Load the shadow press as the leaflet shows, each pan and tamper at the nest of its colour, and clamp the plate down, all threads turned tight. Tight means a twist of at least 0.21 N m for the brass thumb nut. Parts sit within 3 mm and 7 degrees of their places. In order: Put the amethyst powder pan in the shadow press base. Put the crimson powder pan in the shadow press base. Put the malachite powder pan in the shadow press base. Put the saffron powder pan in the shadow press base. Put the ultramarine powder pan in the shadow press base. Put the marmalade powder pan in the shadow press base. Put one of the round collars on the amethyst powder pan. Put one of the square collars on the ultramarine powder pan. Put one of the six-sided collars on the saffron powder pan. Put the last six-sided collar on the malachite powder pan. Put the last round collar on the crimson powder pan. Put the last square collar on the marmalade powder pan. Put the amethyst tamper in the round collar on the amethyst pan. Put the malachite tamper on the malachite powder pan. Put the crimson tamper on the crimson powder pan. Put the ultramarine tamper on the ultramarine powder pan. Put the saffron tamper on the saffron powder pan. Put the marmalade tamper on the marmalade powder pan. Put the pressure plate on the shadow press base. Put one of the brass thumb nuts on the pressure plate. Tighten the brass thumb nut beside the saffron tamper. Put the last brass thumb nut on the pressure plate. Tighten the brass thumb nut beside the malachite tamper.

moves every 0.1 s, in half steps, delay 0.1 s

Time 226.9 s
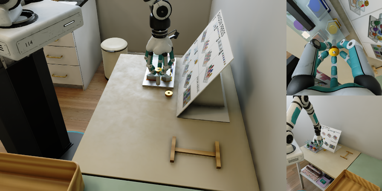C539 R514635462501600500491500400034t500475647i524492647m515520647r485520647l476492646e455489455

R497498501500400500500r500501500
R497498501500402500500
R498498499500402500500
R496498498500400500500
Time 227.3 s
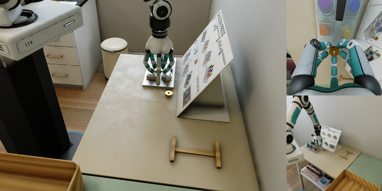C539 R514635462500600500569500428035t500474647i524492647m515521647r485521647l475492646e455489455

R496498498500400500500
R498498499500400500500
R498498499500400500500
R497498501498400499500
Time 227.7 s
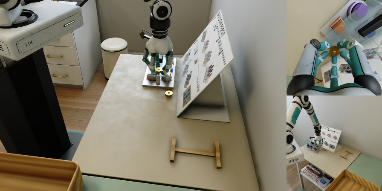C539 R513635462500600500599500488035t500474647i524492647m515521647r485521647l475492646e455489455

R497498501498400499500
R498498499500400500500
R498498499500402500500
R498498499500402500500
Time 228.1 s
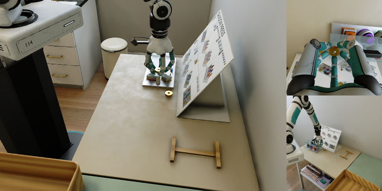C539 R514636462500600500574500567035t500474647i524492647m515521647r485521647l475492646e455489455

R498498499500400500500
R496498498500400500500
R496498500500400500500
R497498501500400500500
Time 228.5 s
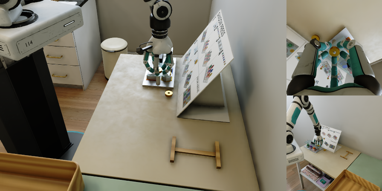C539 R513636462500600500515500599035t500474647i524492647m515521647r485521647l475492646e455489455

R498498499500400500500
R498498499501400498500
R498496499501402498500
R498496499498402499500
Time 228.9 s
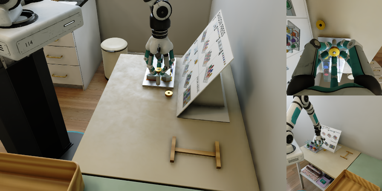C539 R514636462500600501442500582035t500474647i524492647m515521647r485521647l475492646e455489455

R496498498498400499500
R496498500500400500500
R497498501500426500500
R498498499500468500500
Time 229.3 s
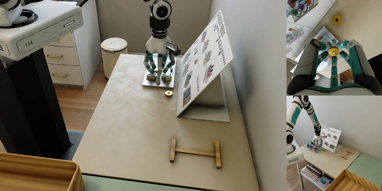C539 R513635462500600500401500517035t500474647i524492647m515521647r485521647l475492646e455489455

hold
hold
Ri499500500m499499499r500499500
R497500501t500504500i496501500m497496499r502497500l503501500
R497502501500508500500t500507500i493502500m497495500r504494500l506502500
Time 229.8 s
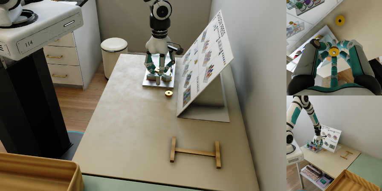C539 R513636462500600500401500514034t500475647i524492647m514520647r485521647l475492646e455489455

R498500499500544500500t500510500i495502500r505494500l509503500
R498498499500582500500t500500499i495502500m501500500l504502500
R498498499501598498500t500502498i497502498m498497498r502497498
R496500498500602500500t500505496i492503495m494493495r504493495l506501496
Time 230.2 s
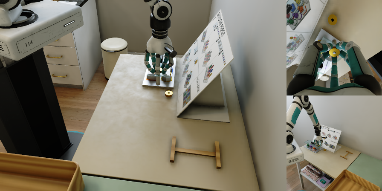C539 R514636462500600500421500562028t500478647i520493648m514518647r488518648l479494647e455490455

R496500498500602500500t500509496i488505493m491489494r506489493l510502494
R497498501500602500500t500510496i487505493m491489493r507488493l513502493
R497496501500602500500m492489494
R498496499500602500500t500509496i488506494
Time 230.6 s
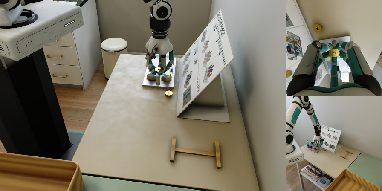C539 R513636462500600500479500598025t500480646i519493646m512517646r488517647l480494646e455490455

R498496499500602500500
R498498499500602500500r507488493
R498498499501602498500
R498496499501602498500
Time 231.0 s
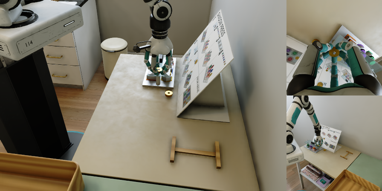C539 R513636462500600500562500578025t500480646i519493647m512517646r488517647l480493646e455490455

R498496499500602500500
R498496499502602501500
R498496499500602500500
R498496499500602500500
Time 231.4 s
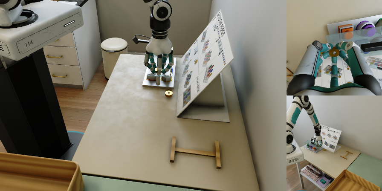C539 R513636462500600501598500521025t500480646i519493647m512517647r488517647l480493646e455490455

R498496499500602500500
R498496499500602500500
R498496499500602500500
R496496498500602500500
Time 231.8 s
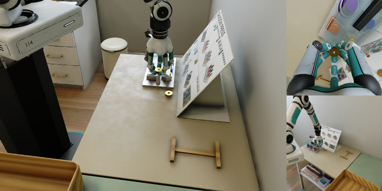C539 R514636462500600500584500446025t500480646i519493647m512517647r488517647l480493646e455490455

R496496498500602500500
R496496498500602500500
R496496498500602500500
R496496498500602500500
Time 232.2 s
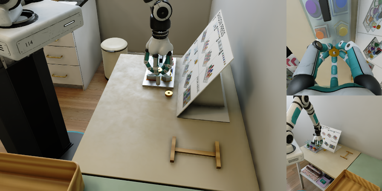C539 R514636462500600501511501401025t500480646i519493647m512517647r488517647l480493646e455490455

R496496498500602500500i488507493r506488493
R496496498500602500500
R497496501500602500500
R497496501500602500500
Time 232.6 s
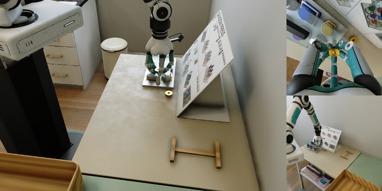C539 R514636462500600501437501422025t500480646i519494647m512517647r487517647l480493646e455490455

R496496500500602500500
R497496501499574502500
R498496499499532502500
hold
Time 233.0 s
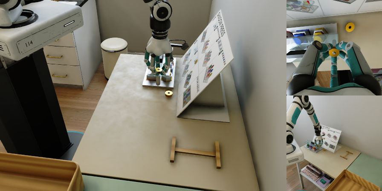C539 R514636462500600500407500464025t500480646i519494647m512517647r487517647l480493646e455490455

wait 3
R497494501
hold
hold
Rt500506498i492504496m495492496r505492496l509502496
R496494500501498498500t500502499i498501499m499498499r502498499l503501499
R496494500501488498500t500499500i501500500m500501500r500501500l499500500
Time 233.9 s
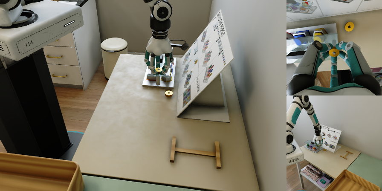C539 R514636462500600500406500465025t500480647i519494647m512517647r487517647l480493646e455490455

R496494500500470500500
R498496499500440500500t500499499m500500499r499501499l499500499
R498498499500414500500i500500499m501500499
R496498498500402500500t500497500i503498500m502502500r498503500l497499500
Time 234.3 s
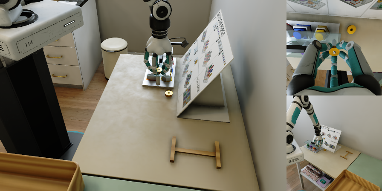C539 R514636462500600500424501435029t500478647i521494647m512519647r486518647l478493646e455489455

R496498498500400500500t500497500i503498499m503503500l496499500
R498498499500400500500l497499500
R498498499498400499500l499500500
R497498501501400498500i501500500
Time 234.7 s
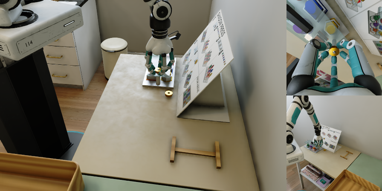C539 R513636462500600500481500402035t500475646i524492646m515521647r485521647l475492646e455489455

R497498501500402500500
R496498498500402500500m500499500
R498498499500400500500
R498498499500400500500
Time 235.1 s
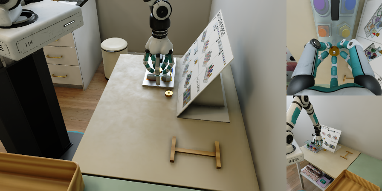C539 R513636462500600500562500422036t500475646i524492646m515521647r484521647l475492646e455489455

R498498499500400500500
R498498499500400500500
R498498499500400500500
R496498500501400498500
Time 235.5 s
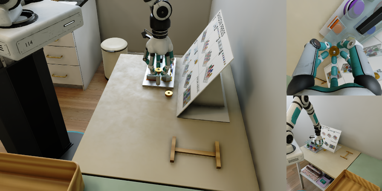C539 R514636462500600500598500478035t500475646i524492646m515521647r484521647l475492646e455490455

R496498500501400498500
R498496499498400499500
R498498499498402499500
R498498499500402500500
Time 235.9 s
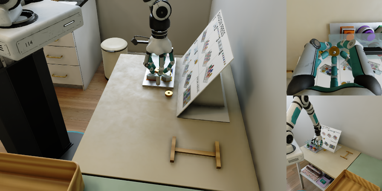C539 R514636462501600500580500560035t500475646i524492646m515521647r484521647l475492646e455489455

R496498498500400500500
R498498499500400500500
R497498501498400499500
R497498501498400499500
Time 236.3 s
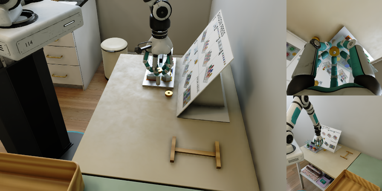C539 R514636462500600500516500599035t500475646i524492646m515521647r484521647l475492646e455489455

R497496501500400500500
R498498499500400500500
R498498499500402500500
R496498498500402500500
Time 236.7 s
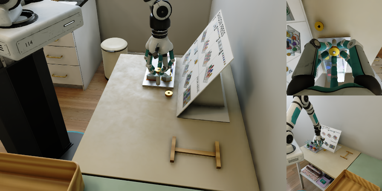C539 R514636462500600500450500587035t500475646i524492646m515521647r484521647l475492646e455489455

R496498498501400498500
R498498499501400498500
R498498499500428500500
R497498501500468500500
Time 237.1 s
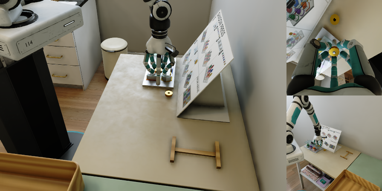C539 R514636462500600500402500521035t500475646i524492646m515521647r484521647l475492646e455490455

hold
hold
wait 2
R496498498
hold
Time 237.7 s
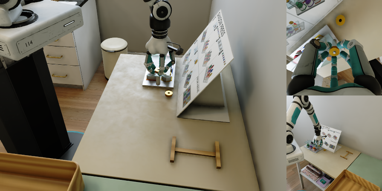C539 R513636462500600500401500514035t500475646i524492646m515521647r484521647l475492646e455489455

hold
R498500499r501499500
R498502499t500503500i497501500m498497500r503496500l503501500
R498502499498508499500t500507500i494502500m496494500r505494500l506502500
R498500499498544499500t500510500i491503500m494492500l509503500
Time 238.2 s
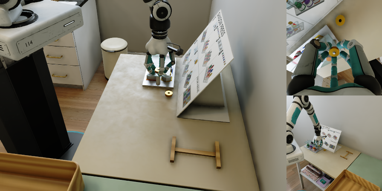C539 R514636462500600500401500517030t500477646i523493646m514519647r486518647l477493646e455490455

R498498499500582500500t500504500i496501500m497496500r502497499l504501500
R498498499500598500500t500501499i498501499m498498498r502496498l502500499
R496500498500602500500t500504497i494502496m495494495r505491495l506501496
R498500499500602500500t500508496i490504494m492490493r507488493l511503494
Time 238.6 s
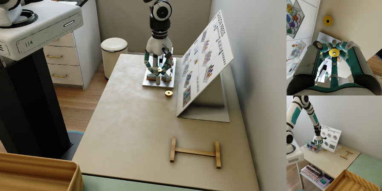C539 R514636462500600499428500569027t500479647i521493647m513517648r488518648l479493647e455490455

R498498499500602500500t500509495i488504493m491489493r508487492l512504493
R498496499501602498500i489504494
R498496499501602498500r507488493
R498496499500602500500
